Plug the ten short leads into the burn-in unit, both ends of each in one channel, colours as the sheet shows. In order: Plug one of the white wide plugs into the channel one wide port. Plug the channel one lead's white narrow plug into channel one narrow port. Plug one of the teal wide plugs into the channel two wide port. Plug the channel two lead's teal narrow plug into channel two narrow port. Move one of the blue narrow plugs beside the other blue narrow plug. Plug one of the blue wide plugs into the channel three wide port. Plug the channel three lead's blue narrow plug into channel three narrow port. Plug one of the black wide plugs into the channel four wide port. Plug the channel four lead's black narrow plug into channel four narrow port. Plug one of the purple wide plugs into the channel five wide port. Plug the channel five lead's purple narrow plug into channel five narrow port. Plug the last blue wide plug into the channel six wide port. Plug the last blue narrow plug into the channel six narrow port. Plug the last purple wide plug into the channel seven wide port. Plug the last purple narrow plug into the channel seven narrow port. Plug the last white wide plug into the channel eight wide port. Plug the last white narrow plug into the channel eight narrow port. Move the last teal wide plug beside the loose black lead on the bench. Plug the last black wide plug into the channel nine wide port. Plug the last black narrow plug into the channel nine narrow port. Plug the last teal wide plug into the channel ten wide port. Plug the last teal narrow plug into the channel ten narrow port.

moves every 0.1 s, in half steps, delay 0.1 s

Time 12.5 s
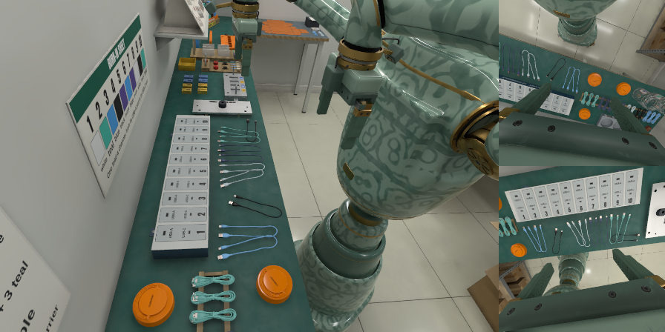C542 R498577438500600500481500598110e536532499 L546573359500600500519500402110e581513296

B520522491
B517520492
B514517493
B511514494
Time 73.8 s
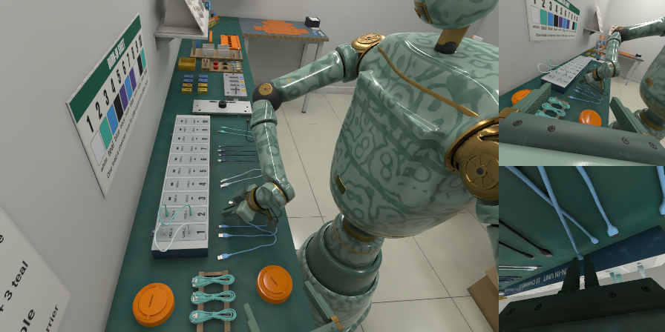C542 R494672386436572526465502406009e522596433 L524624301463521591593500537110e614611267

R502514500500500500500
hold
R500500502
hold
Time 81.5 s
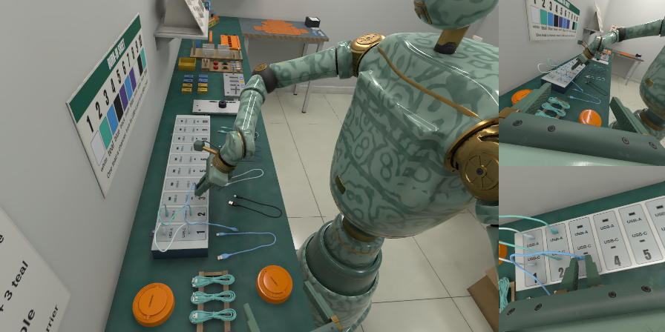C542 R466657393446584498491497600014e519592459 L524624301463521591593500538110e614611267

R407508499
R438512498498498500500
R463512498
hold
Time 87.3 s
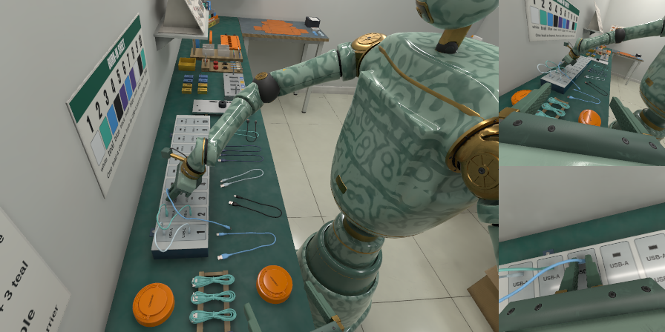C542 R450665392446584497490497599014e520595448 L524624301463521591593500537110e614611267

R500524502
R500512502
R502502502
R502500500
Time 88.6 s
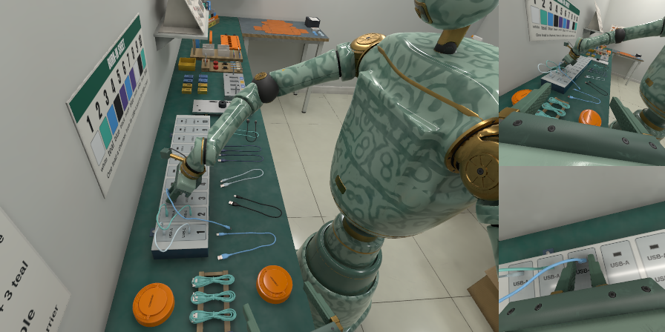C542 R450666392448585497490497599023e520595449 L524624301463521591593500538110e614611267

R519456502
R532424505e487464542
R544402504500500498500
R572416490503500487500
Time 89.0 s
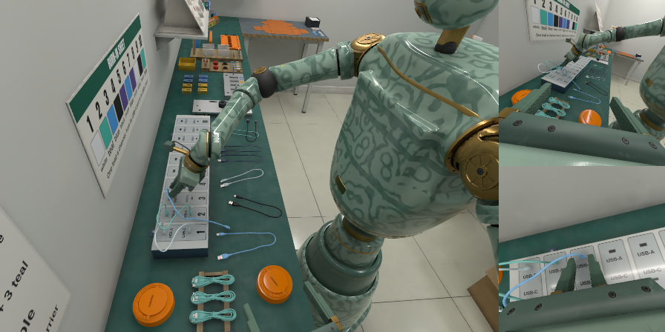C542 R455654393446584497490497599023e518588457 L524624301463521591593500537110e614611267

R596450472506500474500
R613492456508500463500
R618524449509502457500
R615544447508502455500
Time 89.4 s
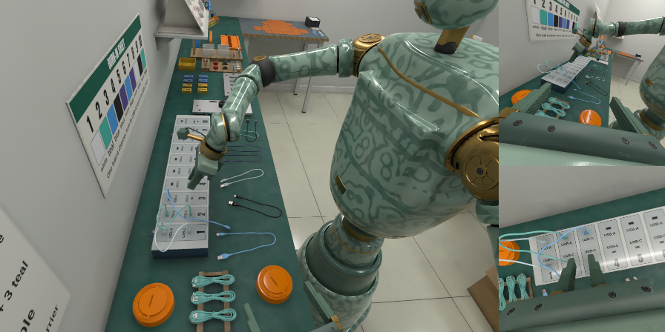C542 R475646386463593500489496599023e516586453 L524624301463521591593500537110e614611267

R607552449506500455500
R589560457506500462500
R562562465504500472500
R530552481502500483500
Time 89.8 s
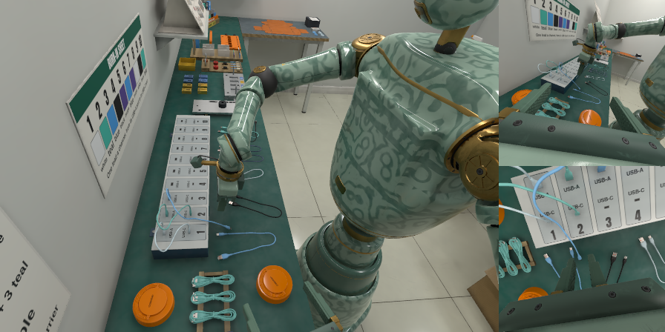C542 R495658376491599504489495599023e518591441 L524624301463521591593500537110e614611267

R508534492
R500516498500500498500
hold
hold
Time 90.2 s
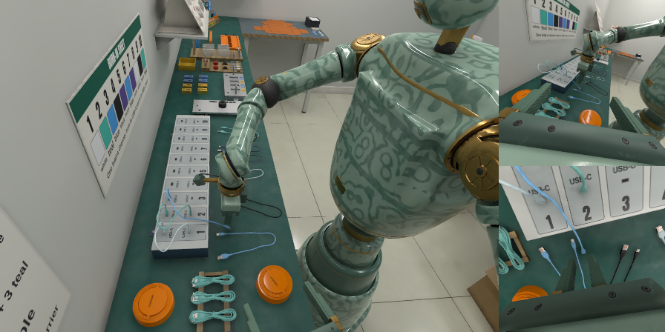C542 R497664374496600505489495599023e520594439 L524624301463521591593500537110e614611267

hold
hold
R499514506487492499496
R498532509479484497500
R498548509481486496500
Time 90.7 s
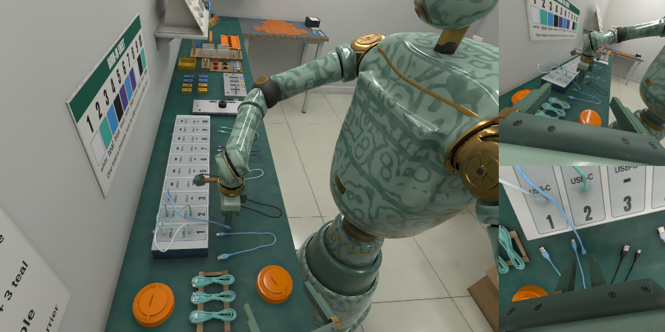C542 R497665374497600502486498599019e520595440 L524624300463521591593500538110e614611267

R500552502487492499500
R502542498
R501526496
R500512498
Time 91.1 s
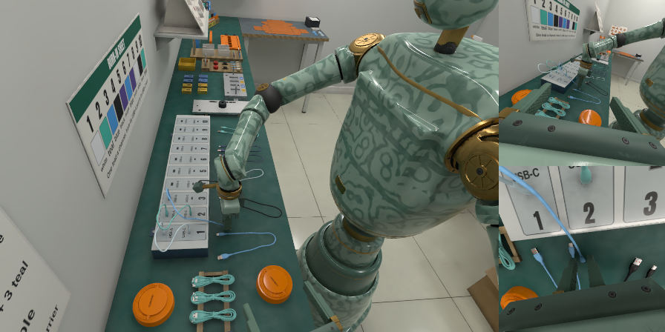C542 R497675375499600492479508598019e523602444 L524624301463521591593500538110e614611267

hold
hold
hold
hold
R500500502500500500481
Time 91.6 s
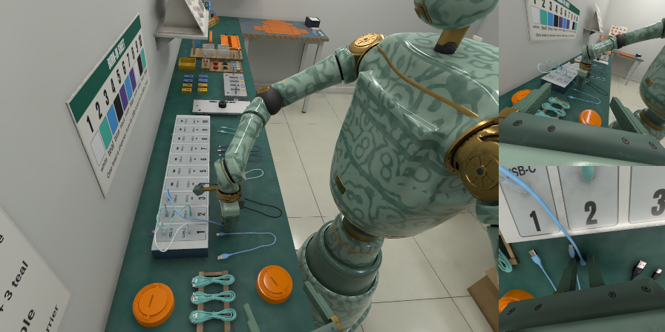C542 R497677375498600492480508598019e524603444 L524624301463521591593500537110e614611267

hold
R502498500
hold
hold
R500500500
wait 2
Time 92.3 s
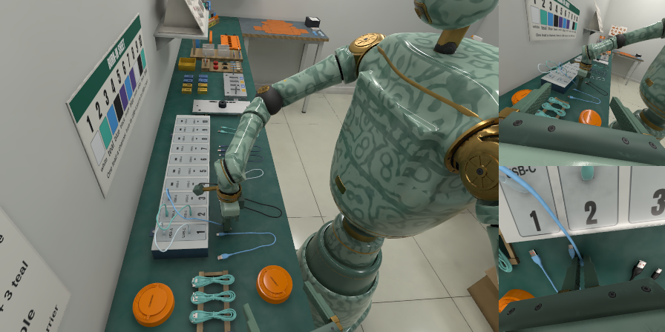C542 R497677375499600492480508598009e524603444 L524624301463521591593500537110e614611267

hold
R501484504500502508500
R500466510499502521500e488480529
R496444519500504535500
R491430525498508546500
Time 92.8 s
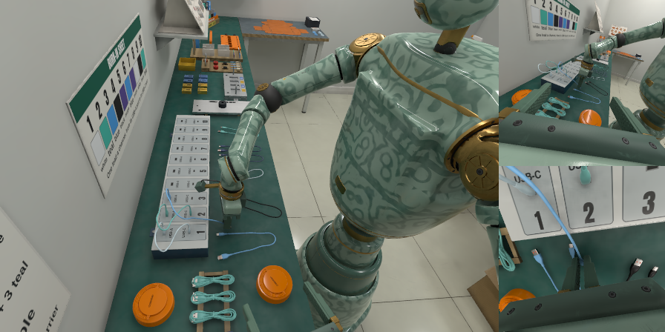C542 R496672376488599492480506598009e522599449 L524624300463521591593500537110e614611267

R478428530496508554500
R464434533496508556500
R445450539496508556500
R430466543496510556500
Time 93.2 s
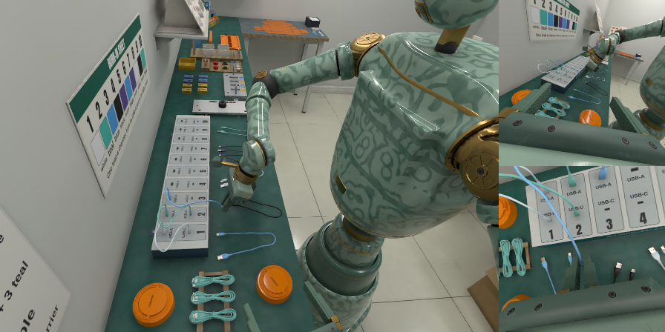C542 R492659381456589491483502599009e521596457 L524624301463521591593500537110e614611267

R416482546498508554500e507506529
R414492544497506550500e505506521
R422508534498504537500e507508511
R438522524499504525500e506512501
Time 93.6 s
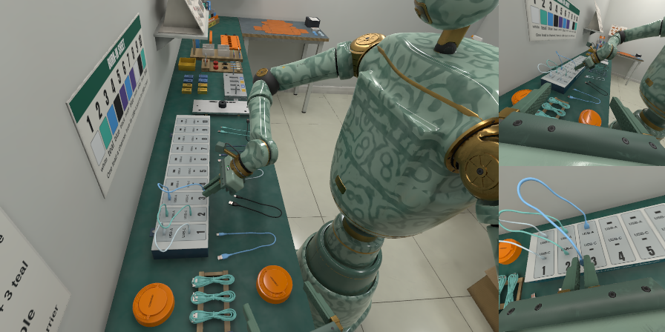C542 R476654390425566492488498599009e522597463 L524624301463521591593500537110e614611267

R462526513499502513500e505510493
R483526506
R494514501
hold
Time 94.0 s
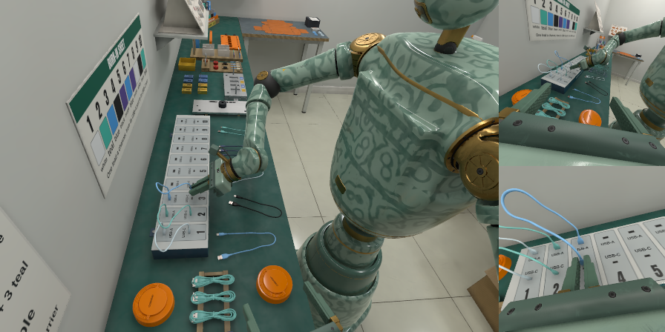C542 R467659394418557493490498599009e523599462 L524624301463521591593500538110e614611267

hold
hold
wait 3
R502506502500500502500
R504512501
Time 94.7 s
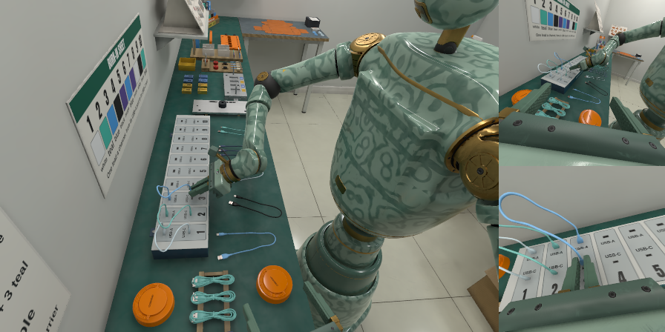C542 R467660394418557493490498599009e523599462 L524624301463521591593500537110e614611267

R504514501500500502500
R502512500
R500512500
R500514500
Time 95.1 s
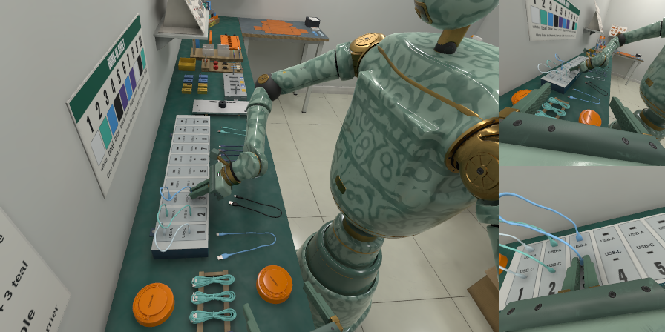C542 R467662394417556493490497599009e524601462 L524624301463521591593500537110e614611267

hold
hold
hold
R500516502
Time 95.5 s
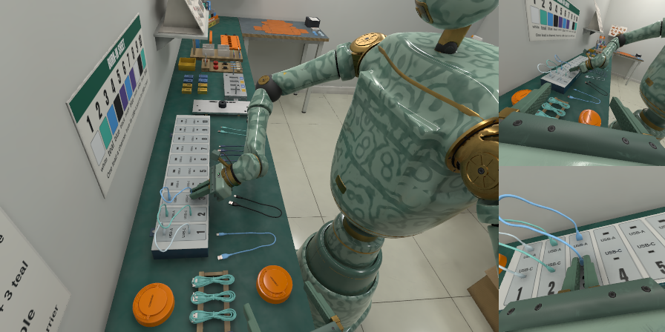C542 R467663394417555493490497599009e524601461 L524624301463521591593500537110e614611267

R500522502
R500526502
R500524500
R500524502
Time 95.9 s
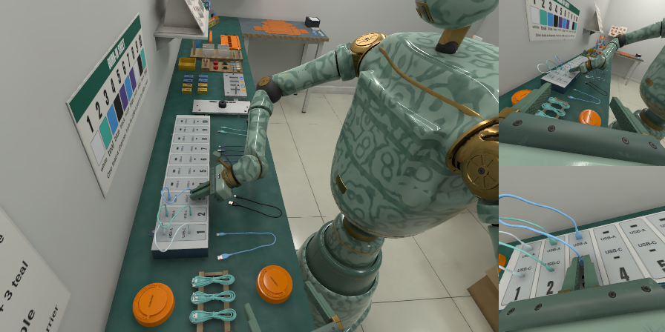C542 R467664394416554493490497599009e525602461 L524624301463521591593500537110e614611267

R500522502
R500512502
R500504502e494490499
R500502500
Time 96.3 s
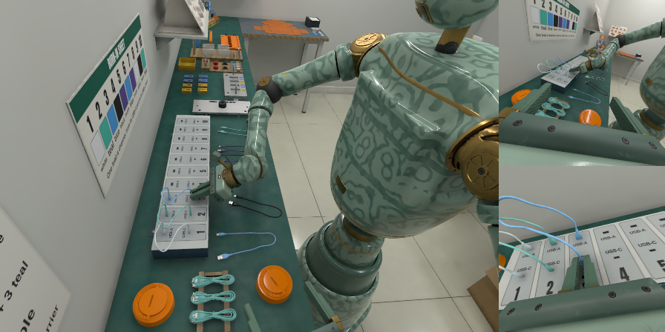C542 R467664394417555493490497599009e524602461 L524624301463521591593500538110e614611267

hold
hold
hold
R500500500500500500500
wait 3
R500500500500500500514
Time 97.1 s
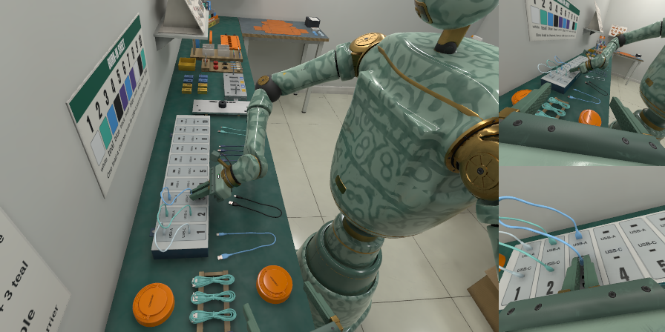C542 R467664394417555493490497599009e524601461 L524624301463521591593500537110e614611267

hold
hold
hold
hold
R515488503
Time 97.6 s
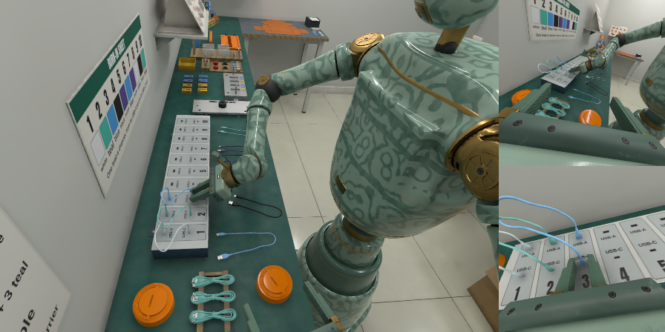C542 R467664394417555493490497599023e524601461 L524624301463521591593500537110e614611267

R534476507504498499500
R561460509516488496500
R582446510531478493500e492474528
R580446510547468491500e486462518
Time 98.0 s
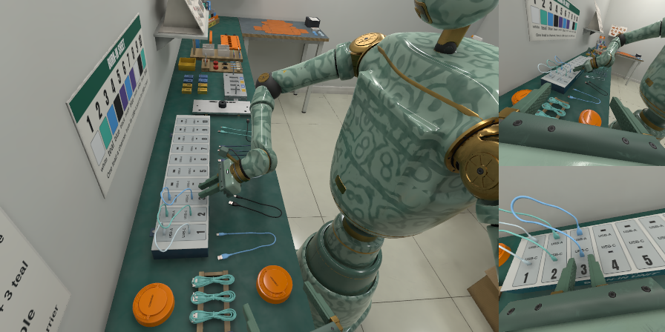C542 R479656395419559493482487597023e524599466 L524624301463521591593500537110e614611267

R568458509558460493500e482460504
R553470506563456498500e482464492
R545480508566454501500e481468482
R538486506568454503500e482472473
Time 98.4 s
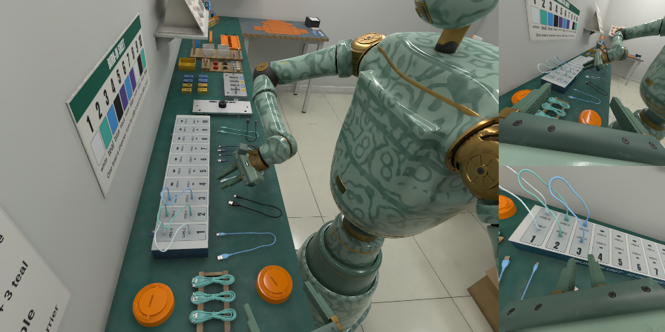C542 R490649396423563495458455578023e521593467 L524624301463521591593500537110e614611267

R536490504568454503500e483474471
R532492505569456505500e486476464
R530492505567456505500e487478462
R530496505568456503500e489480459
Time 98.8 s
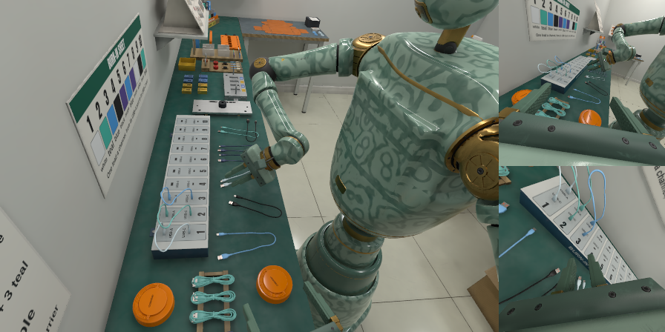C542 R498647397422562502440424524023e517586459 L524624301463521591593500537110e614611267

R528498506568458503500e490482457
R528498504568458503500e492482455
R528500504568460501500e493484452
R526504504569460499500
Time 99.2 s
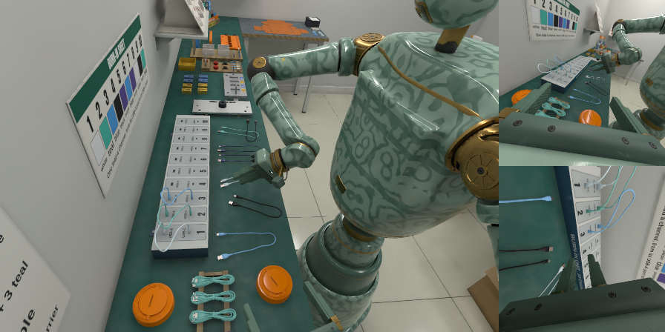C542 R503647398420560508442426467023e515582450 L524624301463521591593500537110e614611267

R523510503569462497500
R521518501569464497500
R519526502571466496500
R513546501570468492500
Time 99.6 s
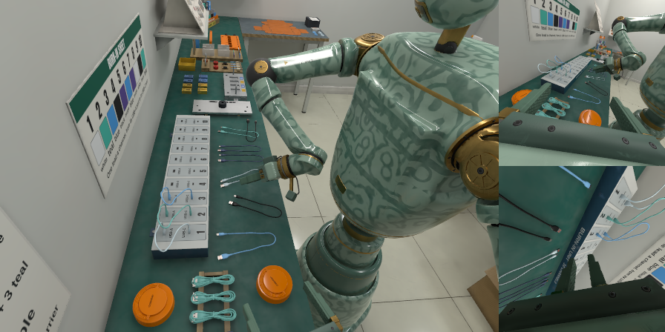C542 R508650398419556516455457421023e516582439 L524624301463521591593500537110e614611267

R506564499568472491500
R498576498555480491500
R492578500541486493500
R490562500523490495500e520550498
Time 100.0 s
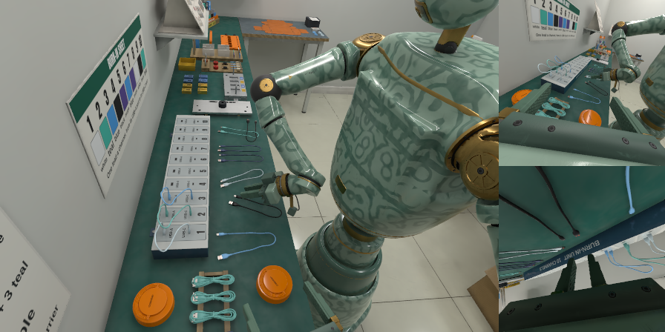C542 R507665398419552526467497406023e520591430 L524624301463521591593500538110e614611267

R492542502510494498500e516544515
R497520503502498500500e508530519
R498506502
hold
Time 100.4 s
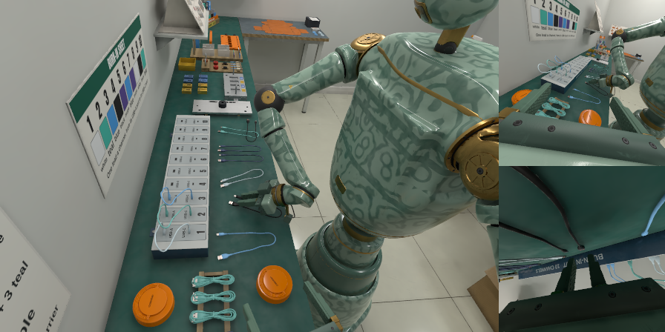C542 R506671398419552527469502405023e523598433 L524624301463521591593500537110e614611267

hold
hold
R494508501
R486516503e505514513
R482522504e509522523
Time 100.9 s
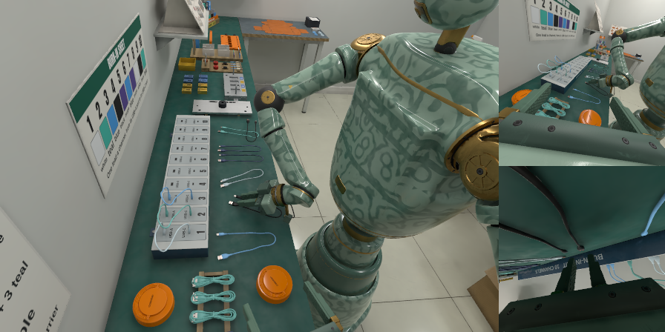C542 R505672398419552527470502405023e523599433 L524624301463521591593500537110e614611267

R480522504500498498500e510524524
R486518503e506520519
R492512502e505514513
R496504501e504508507
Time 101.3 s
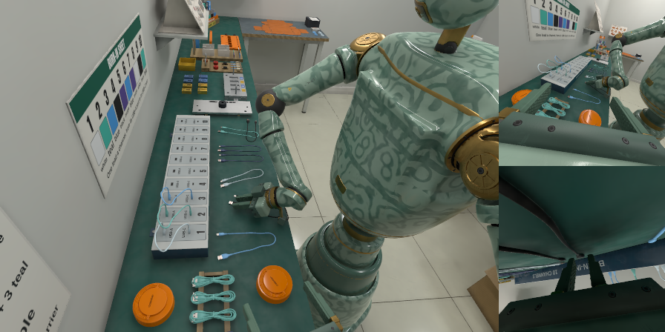C542 R502676399419552527470502405023e525603437 L524624301463521591593500537110e614611267

R498500500
hold
hold
R500500500500500500477
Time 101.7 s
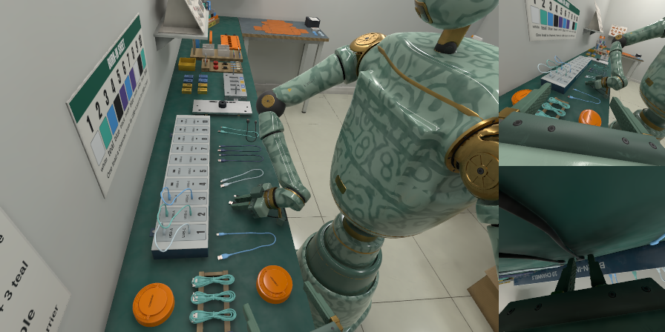C542 R501677399419552526470502405023e525604438 L524624301463521591593500537110e614611267

hold
hold
hold
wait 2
R500478500
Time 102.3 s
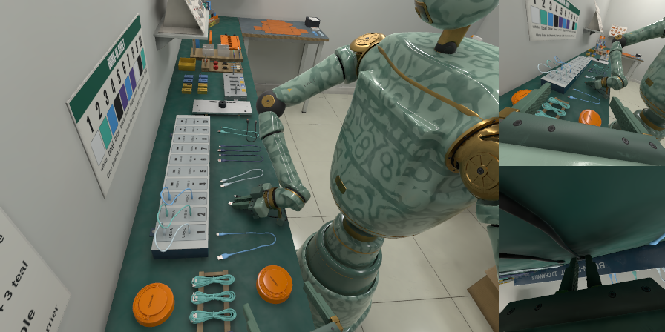C542 R501677399419552526470502405014e525604438 L524624301463521591593500537110e614611267

R500452500496500499500
R498424500479506499500
R497408503461512499500
R497402503444518498500e472446568
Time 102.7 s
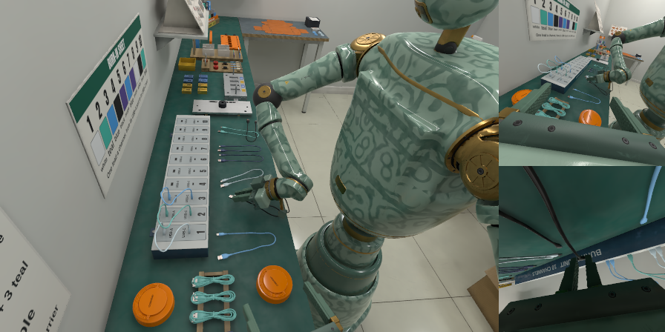C542 R501665399420556523468493406014e522599442 L524624301463521591593500537110e614611267

R497406503436522496500e479446570
R496414501435528492500
R494418501434530490500
R494422501434534488500
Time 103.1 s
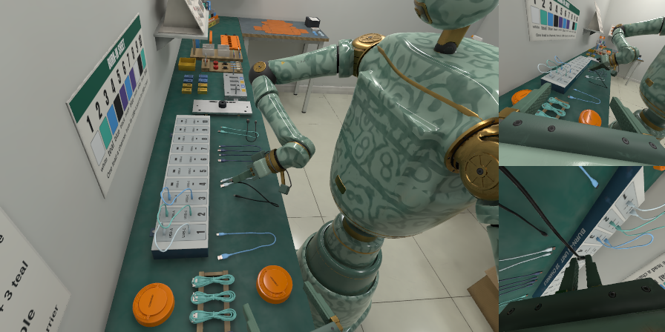C542 R501647400425566508452455425014e518589457 L524624301463521591593500537110e614611267

R492426500437536484500
R490432500440540481500
R488434501442542478500
R486438501444546478500
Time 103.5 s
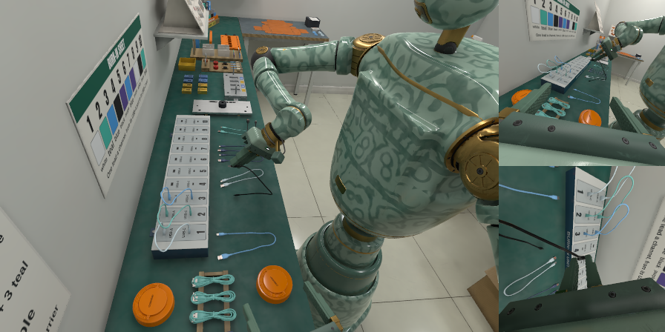C542 R498630400435576494428436473014e519581473 L524624301463521591593500537110e614611267

R486440501445548476500
R488446503449550475500
R489450505453554474500
R489456507457556475500
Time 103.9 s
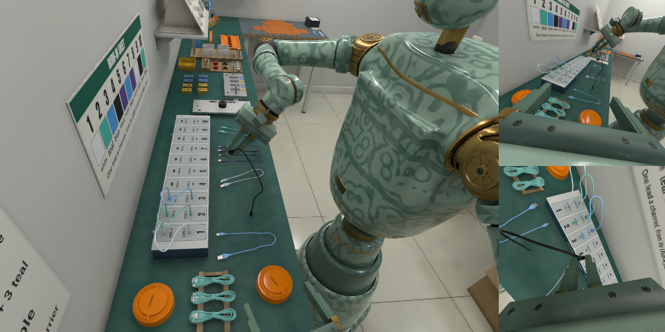C542 R496619401445582486418449525014e521577480 L524624301463521591593500537110e614611267

R492462508460560476500
R497470513463564480500
R502480516465566483500
R507492521468568487500
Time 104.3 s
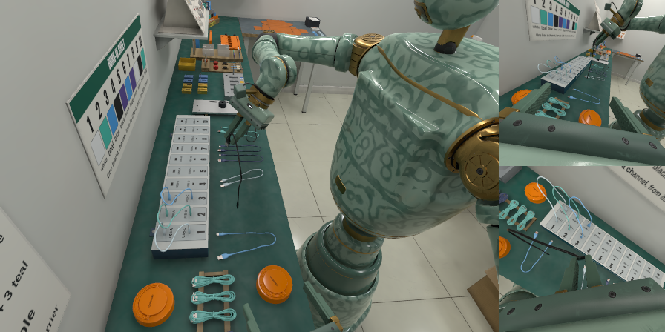C542 R495612403450586486435474571014e521572482 L524624301463521591593500537110e614611267

R510504524471570490500
R512528526474572494500
R512552526477568497500
R510582518482548502500
